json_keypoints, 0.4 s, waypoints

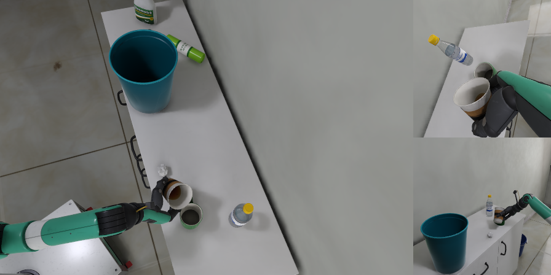R 586 -198 124, 78 45 -44, 2 -72 -70, 63, tips 21 15 153, 30 99 155, 6 98 154. Camera 434 -419 1161, 33 26 -91, 75 -65 9
{"arm": {"points": [492.7, -251.5, 176.6, 585.6, -168.3, 152.7, 586.9, -227.7, 94.9], "thumb": [21.5, 15.2, 153.3], "index": [29.6, 99.2, 154.8], "middle": [5.9, 97.6, 154.4]}}

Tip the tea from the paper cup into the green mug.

{"arm": {"points": [494.5, -264.9, 179.8, 586.5, -182.6, 162.1, 587.0, -222.9, 107.6], "thumb": [21.7, 17.2, 153.3], "index": [29.7, 97.9, 154.7], "middle": [5.9, 96.1, 154.3]}}
